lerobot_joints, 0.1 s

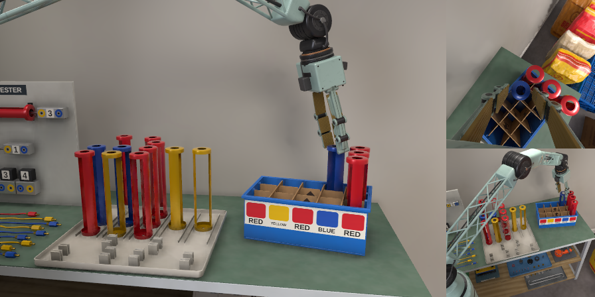R joints 0 61 54 -3 51 12, 1155 -12 1066, 26 -5 -96, -17 -99 0, 69. Torso joints 239. Base. Camera 374 -948 1311, 41 89 -22, 91 -42 -1
{"j1.pos": -0.2, "j2.pos": 60.8, "j3.pos": 53.5, "j4.pos": -3.4, "j5.pos": 50.5, "j6.pos": 11.9, "grip.pos": 39, "t1.pos": 239.4, "forward.pos": 0.0, "left.pos": 0.0, "turn_left.pos": 0.0}

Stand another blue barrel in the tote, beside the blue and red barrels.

{"j1.pos": -0.4, "j2.pos": 59.3, "j3.pos": 53.6, "j4.pos": -3.4, "j5.pos": 52.0, "j6.pos": 12.0, "grip.pos": 39, "t1.pos": 239.5, "forward.pos": 0.0, "left.pos": 0.1, "turn_left.pos": 0.0}
